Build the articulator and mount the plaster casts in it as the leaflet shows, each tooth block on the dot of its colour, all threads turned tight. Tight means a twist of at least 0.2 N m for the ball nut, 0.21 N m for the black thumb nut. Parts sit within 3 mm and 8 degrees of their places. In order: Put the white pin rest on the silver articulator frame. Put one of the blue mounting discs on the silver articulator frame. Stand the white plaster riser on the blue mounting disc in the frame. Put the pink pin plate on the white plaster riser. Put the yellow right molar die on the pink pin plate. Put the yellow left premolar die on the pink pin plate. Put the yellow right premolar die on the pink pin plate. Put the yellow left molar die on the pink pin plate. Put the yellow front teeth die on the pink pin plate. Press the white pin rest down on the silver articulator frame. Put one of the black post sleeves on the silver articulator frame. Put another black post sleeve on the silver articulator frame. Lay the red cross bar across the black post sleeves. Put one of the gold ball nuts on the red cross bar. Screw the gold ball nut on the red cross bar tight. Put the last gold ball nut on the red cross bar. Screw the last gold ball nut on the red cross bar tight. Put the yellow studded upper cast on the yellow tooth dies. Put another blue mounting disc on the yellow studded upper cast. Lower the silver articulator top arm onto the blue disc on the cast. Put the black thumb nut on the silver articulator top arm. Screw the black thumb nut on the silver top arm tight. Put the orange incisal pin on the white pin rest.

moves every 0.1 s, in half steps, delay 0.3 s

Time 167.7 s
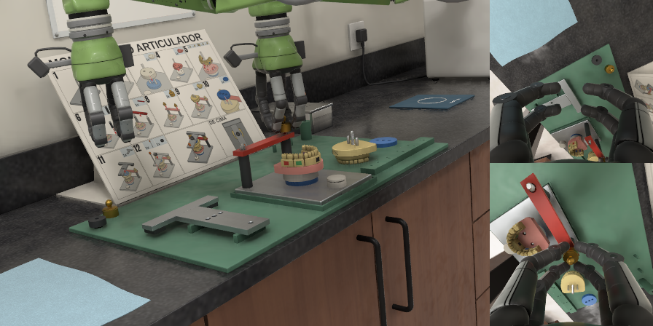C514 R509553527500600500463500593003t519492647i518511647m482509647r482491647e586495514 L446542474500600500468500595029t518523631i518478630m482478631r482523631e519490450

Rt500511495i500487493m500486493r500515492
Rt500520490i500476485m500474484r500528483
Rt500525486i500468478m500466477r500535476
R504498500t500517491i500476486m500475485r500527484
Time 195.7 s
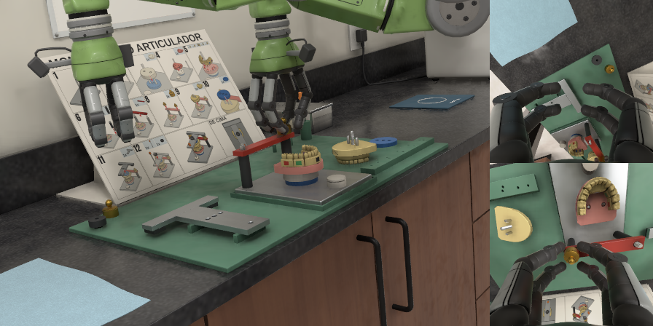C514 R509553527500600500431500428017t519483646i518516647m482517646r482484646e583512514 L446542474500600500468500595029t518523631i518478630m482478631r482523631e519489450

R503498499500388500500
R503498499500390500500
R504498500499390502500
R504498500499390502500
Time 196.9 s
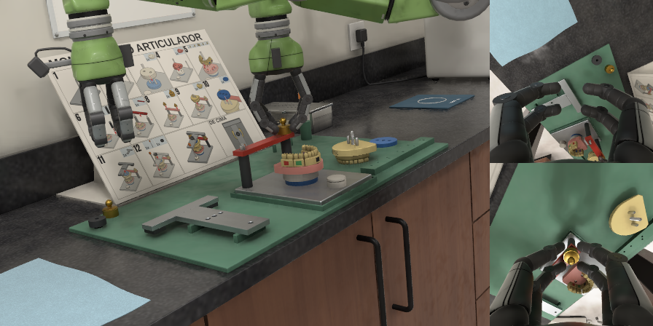C514 R509553527500600500598500519017t519483646i518516647m482517646r482484646e584505514 L446542474500600500468500595029t518523631i518478630m482478631r482523631e519489450

R504498502500388500500
R504498500502390501500
R503498499502390501500t500502500i500497500m500497500r500502500
R503498499500390500500t500504500i500495500m500495500r500504500
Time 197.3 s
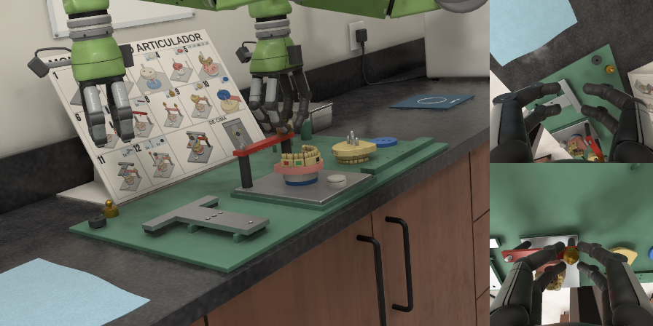C514 R509553527500600500554500584017t519483646i518516647m482517646r482484646e585502514 L446542474500600500468500595029t518523631i518478630m482478631r482523631e519489450

R504498502500396500500r500504500
R504498502500434500500t500504500i500495500m500495500r500504500
R504498500500474500500t500504500i500495500m500495500r500505500
Rt500504500i500495500m500495500
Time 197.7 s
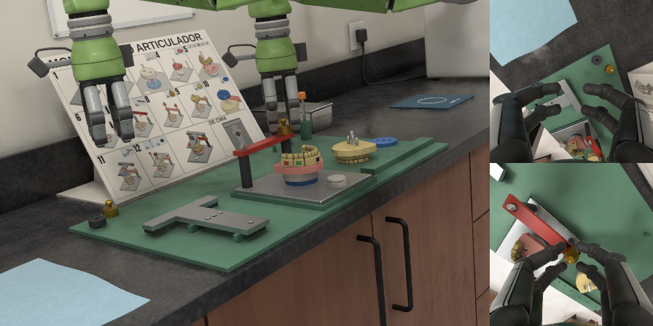C514 R509553527500600500478499598010t519487646i518513647m482513647r482486646e585499514 L446542474500600500468500595029t518523631i518478630m482478631r482523631e519489450

Rt500504500i500495500m500495500r500505500
R503500499500508500500t500504500i500495500m500495500r500505500
R503500499500544500500t500504500r500505500
R504498500499584502500t500503499i500494498m500494498r500505498
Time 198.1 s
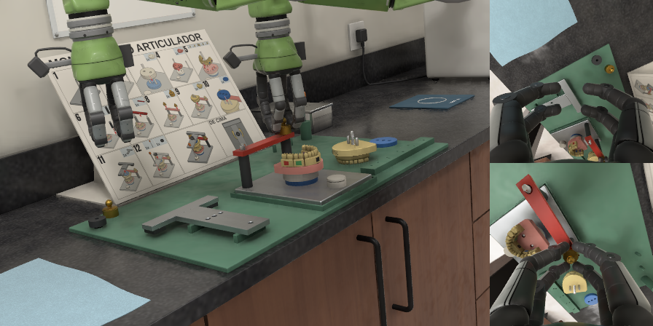C514 R509553527500600500467500594000t519491646i518508647m482508647r482491646e585498514 L446542474500600500468500595029t518523631i518478630m482478631r482523631e519489450

R504498500499604502500t500511495i500483492m500483492r500516492
R504498500500606500500t500518490i500474484m500473484r500525485
R503498499500608500500t500524486i500467477m500466477r500532478
R503498499500608500500t499524486i500467477m500466476r500533478
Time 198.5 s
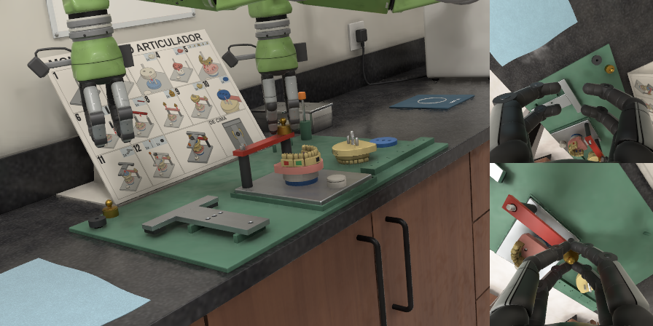C514 R509553527499600500517500599000t519493647i518505647m482506647r482494646e585501514 L446542474500600500468500595029t518523631i518478630m482478631r482523631e519489450

R503496499500608500500
R502496501499606502500
R502496501499606502500t500523486
R504496502500608500500
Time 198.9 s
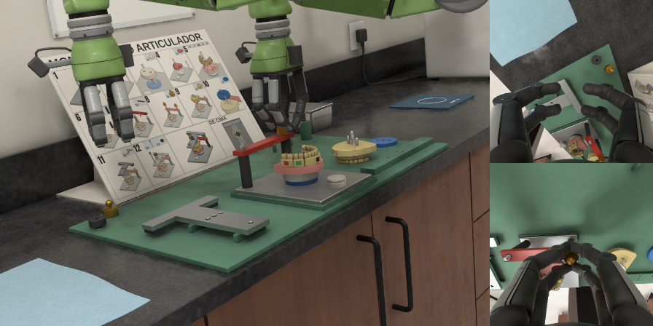C514 R509553527500600500581500558000t519494646i518504646m482505646r482495646e585503514 L446542474500600500468500595029t518523631i518478630m482478631r482523631e519489450

R504498502500608500500
R502498501500608500500
R504498502500608500500
R504498502500608500500
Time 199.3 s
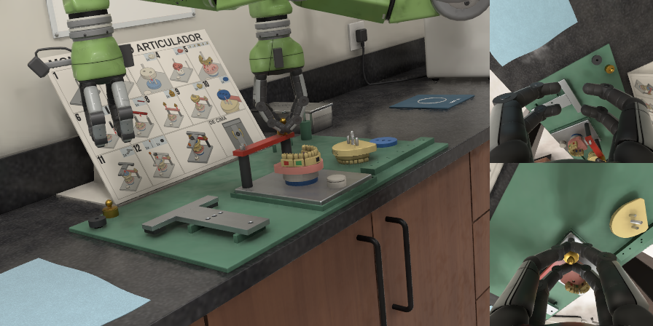C514 R509553527500600500599500484000t519494646i518504646m482505646r482495646e584506514 L446542474500600500468500595029t518523631i518478630m482478631r482523631e519489450

R504498502500606500500
R504498502500606500500
R504498502500608500500
R504498502500608500500
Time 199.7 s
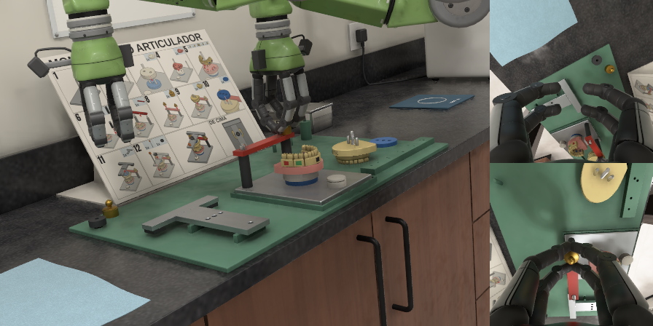C514 R509553527499600500566500425000t519494646i518504646m482505646r482495646e584508514 L446542474500600500468500595029t518523631i518478630m482478631r482523631e519489450

R504498502500606500500
R504498502500606500500
R503498499498608499500
R503498499500608500500i500467477m500468478r500530480
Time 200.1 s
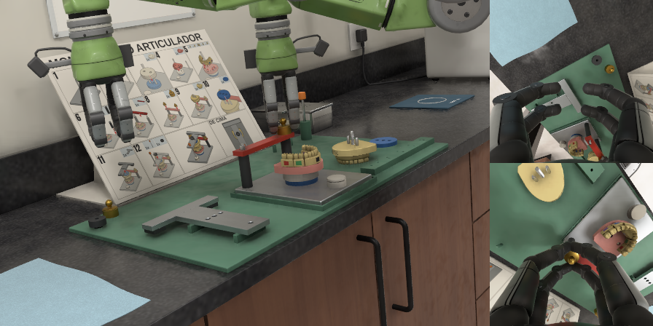C514 R509553527500600500485500401000t519494646i518504646m482505646r482495646e583511514 L446542474500600500468500595029t518523631i518478630m482478631r482523631e519489450

R503498499500608500500
R504498502499600502500i500469478r500529480
R504498502499562502500t499512492i500481487m500478486r500519488
R504498502500524500500t499494499i500504498m500501496r500496498
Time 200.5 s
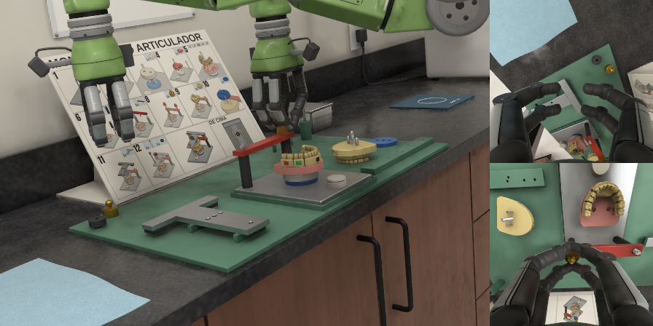C514 R509553527500600500419500441000t519495645i518502645m482505646r482497645e583512514 L446542474500600500468500595029t518523631i518478630m482478631r482523631e519489450

Rt500482500i500522501m500518499r500480501
Rt500482501i500523502m500519500r500479502
Ri500523503m500517502
Ri500511501
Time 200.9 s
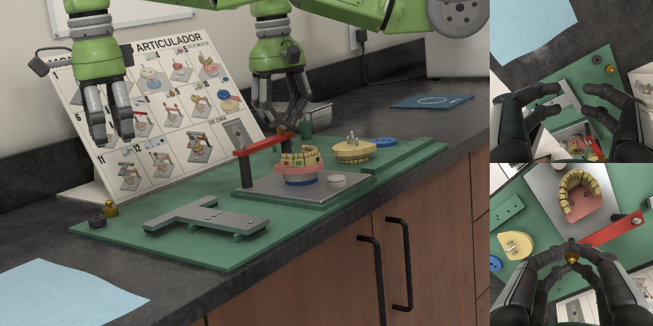C514 R509553527500600500406500466001t518488645i518505643m482508645r482492644e582512514 L446542474500600500468500595029t518523631i518478630m482478631r482523631e519489450

Ri500504500
R502496501500494500500
R500498504500486500500i500499500
R496498509500478500500
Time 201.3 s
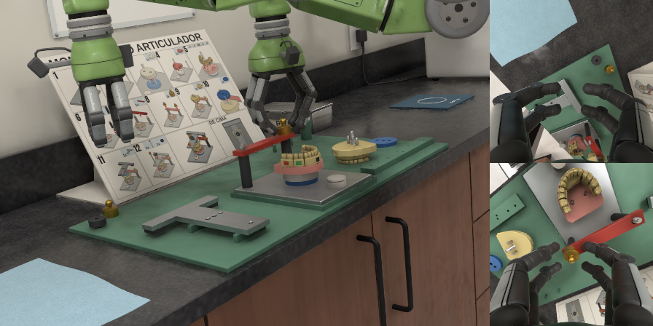C514 R509553527500600500406500466035t519475646i518526646m482525646r482475646e583512514 L446542474500600500468500595029t518523631i518478630m482478631r482523631e519489450

R494500513500472500500
R494498513499470502500
R497500510499474502500
R498498508500480500500
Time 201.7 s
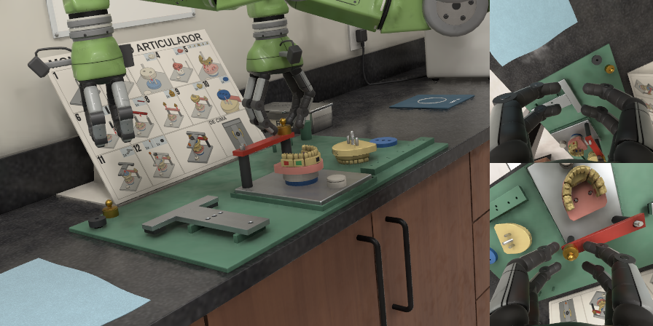C514 R507553529500600500412500452035t519475646i518526646m482525647r482475646e581511515 L446542474500600500468500595029t518523631i518478630m482478631r482523631e519489450

R500498504500488500500
R502496501502494501500
hold
hold
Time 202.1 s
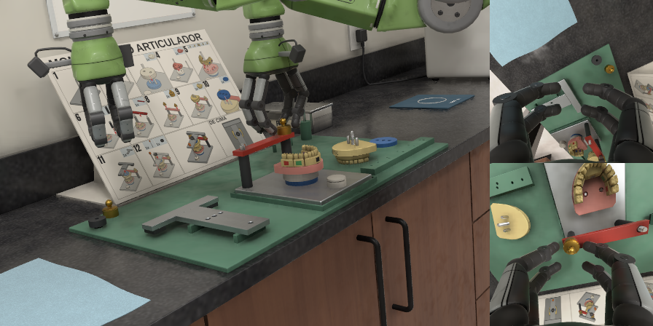C514 R506553531500600500420500440035t519475646i518525646m482525647r482475646e580510516 L446542474500600500468500595029t518523631i518478630m482478631r482523631e519489450

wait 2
R503502499
R503504499t500502500i500498500m500497500r500502500
Rt500504500i500496500m500495500r500505500
R504500500i500496500
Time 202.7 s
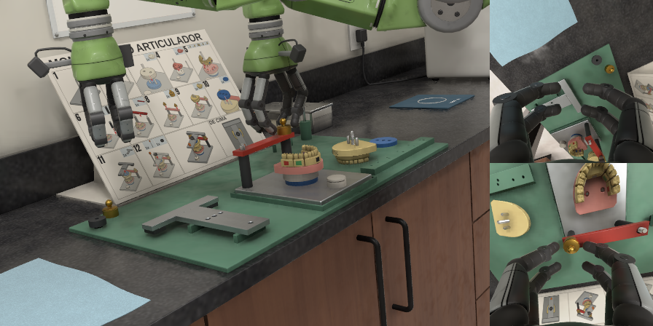C514 R506553531500600501421500439035t519475646i518525646m482525647r482475646e580510516 L446542474500600500468500595029t518523631i518478630m482478631r482523631e519489450

Rt500504500i500496500m500495500r500505500
Rt500504500i500496500m500495500r500505500
Rt500504500i500496500m500495500r500505500
Rt500499500i500496500m500495500r500505500
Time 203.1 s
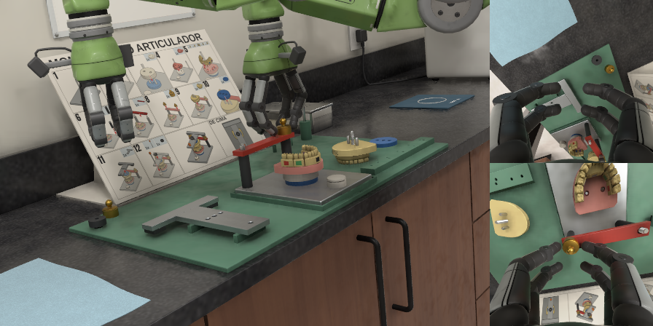C514 R506554531500600500421500439028t519478646i518522646m482521647r482479646e580510516 L446542474500600500468500595029t518523631i518478630m482478631r482523631e519489450

Rt500499500i500501500m500495500r500505500
Ri500501500m500495500r500505500
Ri500501500m500495500r500505500
Rm500495500r500505500
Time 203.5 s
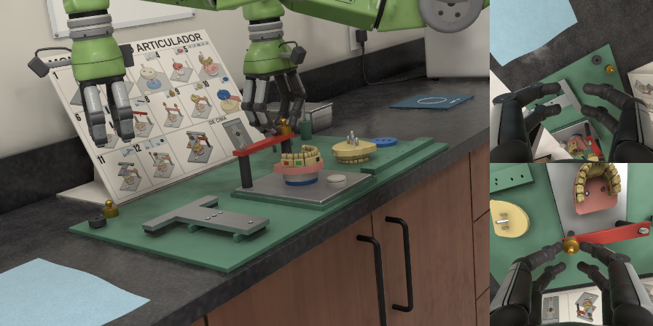C514 R506554531500600500421500439024t519480647i518520647m482515647r482484646e580510516 L446542474500600500468500595029t518523631i518478630m482478631r482523631e519489450

Rm500495500r500505500
Rm500495500r500505500
Rm500495500r500505500
Rt500507498i500491497m500491496r500509496
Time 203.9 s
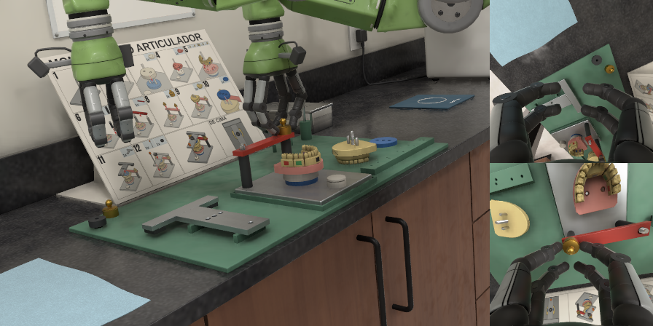C514 R506554531500600500421500439024t519479646i518520646m482510647r482489647e580510516 L446542474500600500468500595029t518523631i518478630m482478631r482523631e519489450

Rt500519492i500473488m500475484r500525484
Rt500529485i500459476m500462470r500538471
Rt500530483i500457473m500460468r500539468
Rt500531483r500539468
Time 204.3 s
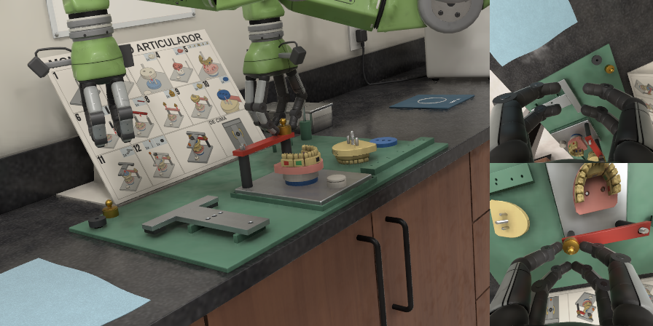C514 R506554531500600500421500439021t519481646i518519646m482506647r482494646e580510516 L446542474500600500468500595029t518523631i518478630m482478631r482523631e519489450

Rr500539469
hold
hold
hold
hold
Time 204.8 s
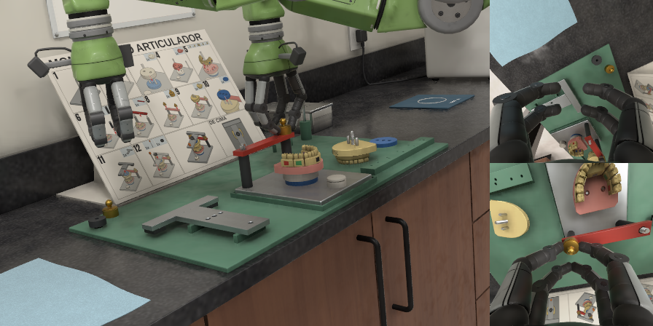C514 R506554531500600501420500439018t519483645i518517645m482504645r482495645e580510516 L446542474500600500468500595029t518523631i518478630m482478631r482523631e519489450

hold
R505494498
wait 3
R504496500497514501500
R508496502497530501500
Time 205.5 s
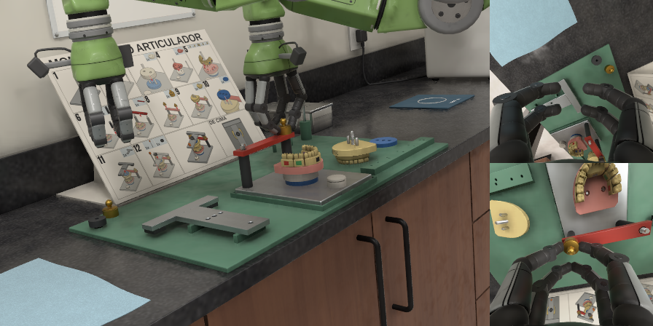C514 R506554531500600501420500439018t519483645i518517645m482504645r482495645e581510516 L446542475500600500468500595029t518523631i518478630m482478631r482523631e519489450

R508494502500538500500
R508496502500538500500
R508496502500538500500
R508496502500536500500
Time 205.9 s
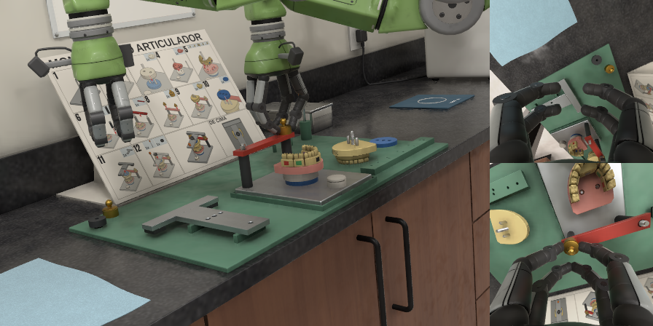C514 R507554531500600500411500454017t519484645i518517645m482504645r482495645e581511516 L446542475500600500468500595029t518523631i518478630m482478631r482523631e519489450

R506496501500524500500
hold
hold
R506496501500516500500
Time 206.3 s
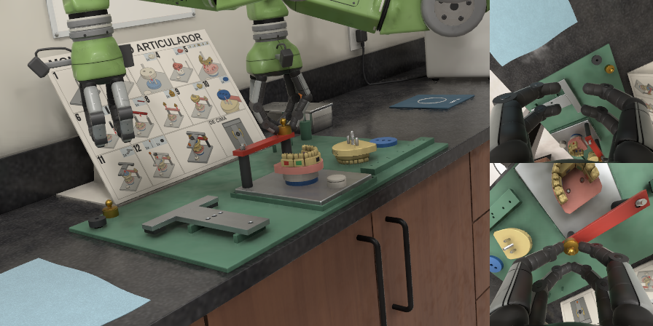C514 R508554531500600500403500476017t518484645i518517645m482504645r482495645e582512516 L446542474500600500468500595029t518523631i518478630m482478631r482523631e519489450

R508496502500530500500
R506496501500522500500
hold
R503496499499502502500
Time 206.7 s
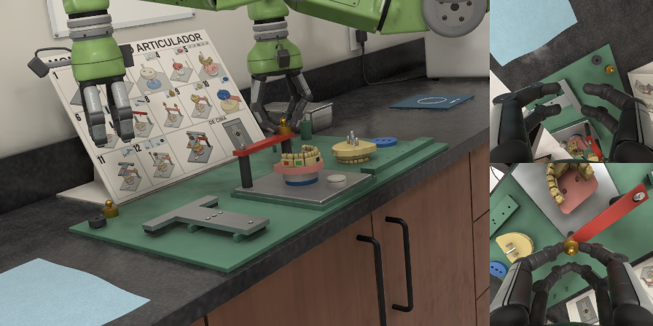C514 R508554531500600500401500486017t518484645i518517645m482504645r482495645e582512516 L446542474500600500468500595029t518523631i518478630m482478631r482523631e519489450

hold
hold
R506496501500516500500
R507496499500530500500
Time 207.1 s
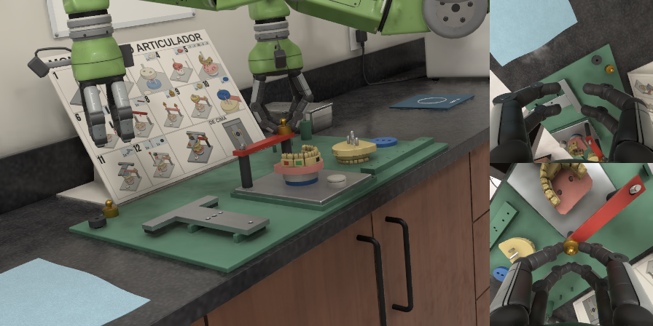C514 R509554531499600500401499490017t518483645i518517645m482504645r482495645e582512516 L446542474500600500468500595029t518523631i518478630m482478631r482523631e519489450

R507496499500524500500
hold
hold
R505496498498516499500
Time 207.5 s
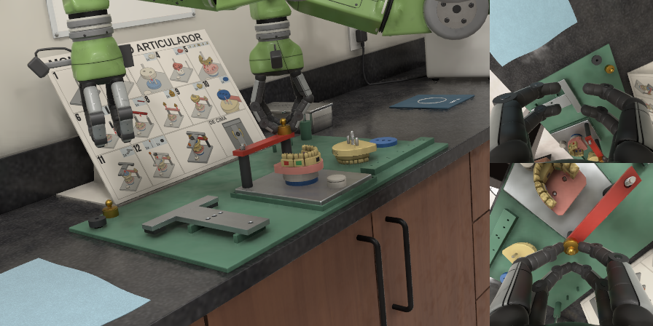C514 R509554531500600500400499503017t518484645i518517645m482504645r482495645e583513516 L446542474500600500468500595029t518523631i518478630m482478631r482523631e519489450

R507496499498530499500
R507496499500524500500
hold
hold
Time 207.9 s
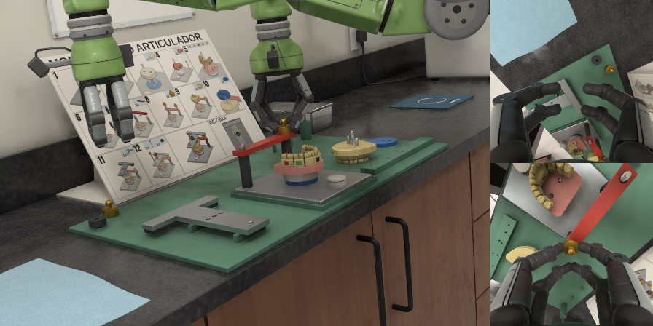C514 R509554531500600500401500511017t518484645i518517645m482504645r482495645e583513516 L446542474500600500468500595029t518523631i518478630m482478631r482523631e519489450

R506496501499516502500
R507496499499530502500
R507496499500524500500
R504496500500510500500
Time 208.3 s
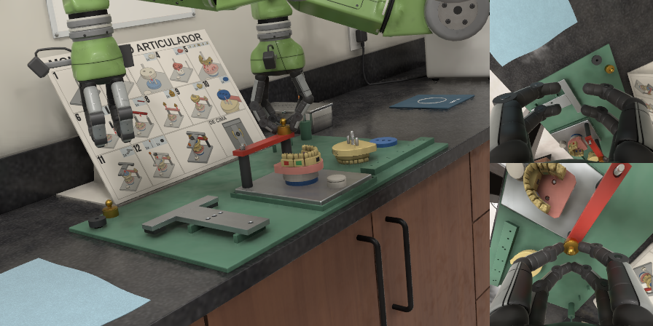C514 R510554531500600500402500521017t518484645i518517645m482504645r482495645e583514516 L446542474500600500468500595029t518523631i518478630m482478631r482523631e519489450

hold
hold
R505496498500518500500
R508496497500530500500
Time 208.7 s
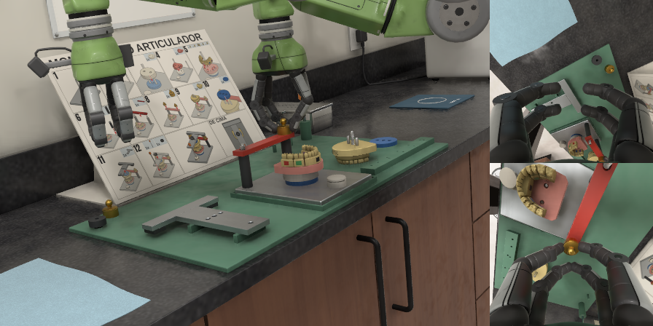C514 R510554531500600500405500531017t518483645i518517645m482504645r482495645e583514516 L446542474500600500468500595029t518523631i518478630m482478631r482523631e519489450

R507496499500524500500
hold
hold
R505496498499518502500
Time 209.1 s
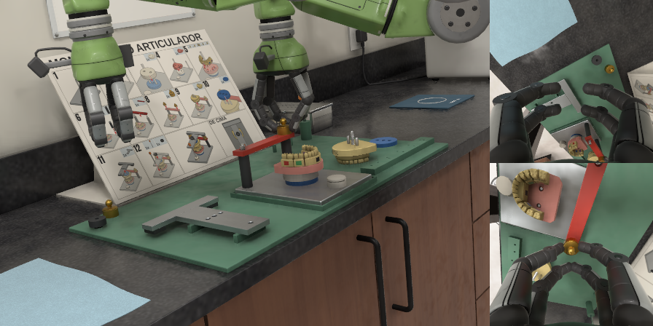C514 R511554531500600500410500543017t517483645i518517645m482504645r482495645e584514516 L446542474500600500468500595029t518523631i518478630m482478631r482523631e519489450

R508496497499532502500
R507496499500524500500
R504496500500510500500
hold
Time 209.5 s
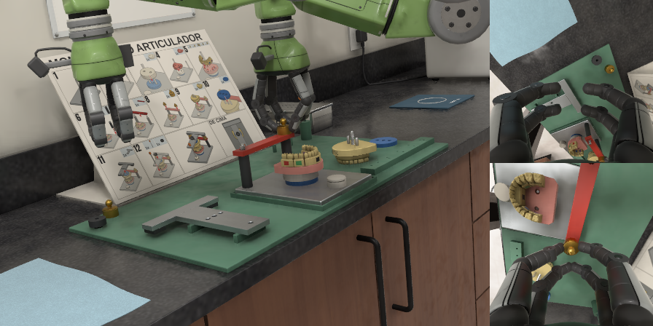C514 R511554531499600500415499553017t517483645i518517645m482504645r482495645e584515516 L446542474500600500468500595029t518523631i518478630m482478631r482523631e519489450

Rt502529484i499458473
Rt501523489i499466482m500468478r500531479
Rt500508497i500487495m500488494r500512494
Rt500499500i500500501m500501500r500499500
Rt500499500i500501500
Rt501499500i500502500m500501500r500499500
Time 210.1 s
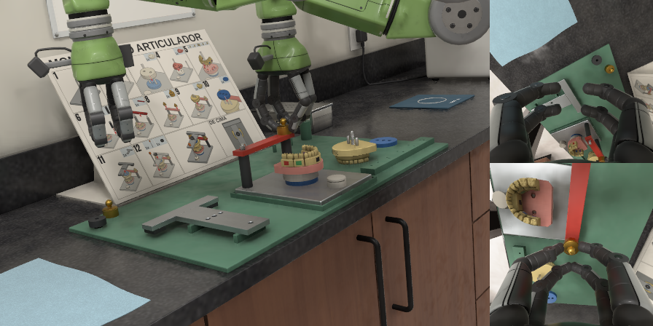C514 R511554531500600500417500556019t517482646i518517646m482505645r482495645e584515516 L446542474500600500468500595029t518523631i518478630m482478631r482523631e519489450

Rt500499499i500502499m500501499r500499499
Rt501495500i500505500m500507500r500493500
Rt501490500i500509500m500516500r500484500
Ri500507501m500516501r500484501
Rt501496501i500503501m500512501r500488501
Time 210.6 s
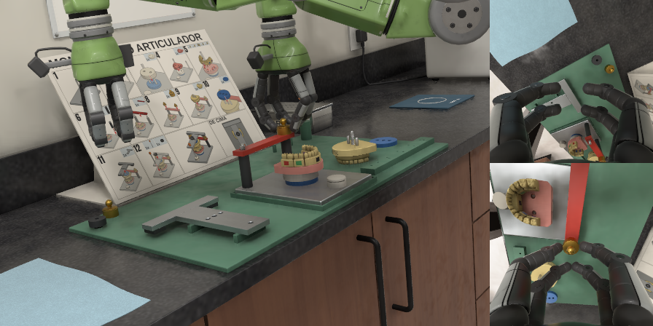C514 R511554531500600500417499556026t517479645i518521646m482508645r482492645e584515516 L446542474500600500468500595029t518523631i518478630m482478631r482523631e519489450

Rt500502501i500499501m500506501r500494501
Rt500504500i500498500
Rt500503500m500502500
Rr500499500
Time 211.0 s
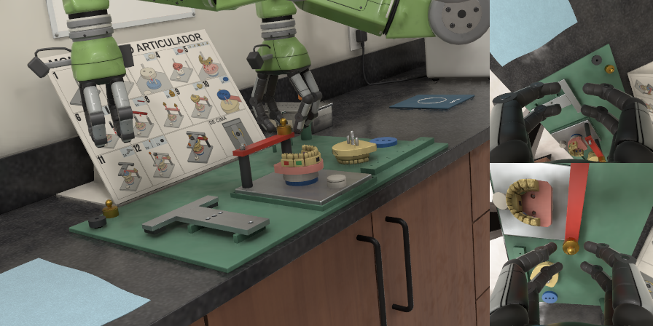C514 R511554531500600500417500556040t518471646i518527647m482523646r482477646e584515516 L446542474500600500468500595029t518523631i518478630m482478631r482523631e519489450

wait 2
Lt500506506i500494506m500494506r500506506
Lt500521515i500478515m500478515r500522515
Lt500538516i500460516m500460516r500540516
Lt500540510i500456510m500456510r500544510
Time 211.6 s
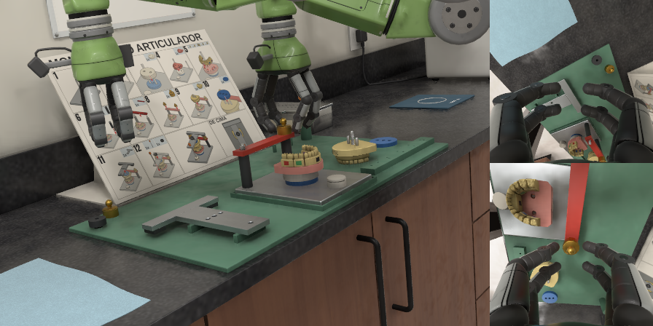C514 R511554531500600500417500556035t518475646i518525647m482526647r482475647e584515516 L446542474500600500468500595031t518524632i518477632m482477632r482524632e519489450

Li500469502m500469502r500530502
Lt500516498i500485498m500485498r500515498
Li500495499r500504499
Lt500504499
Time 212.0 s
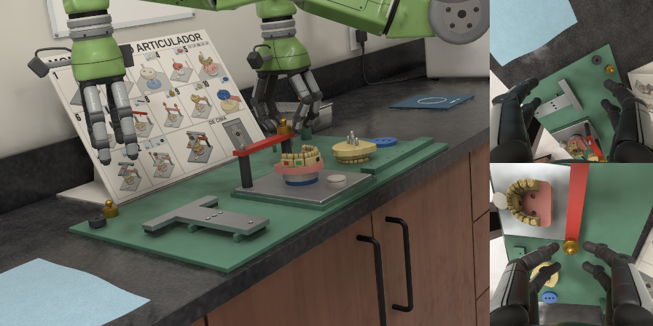C514 R511554531500600500417500556035t518475646i518525647m482526647r482475647e584515516 L446542474500600500468500595120t518567648i518431648m482430648r482570648e519489450

R504496500 Lt500496500i500503500m500502500r500497500
R504482500 L504500504t500487500i500510500m500508500r500491500
R504466500 L506502510t500487500i500512500m500512500r500488500
R508452502500498500500 L508502515t500490500i500511500m500511500r500489500
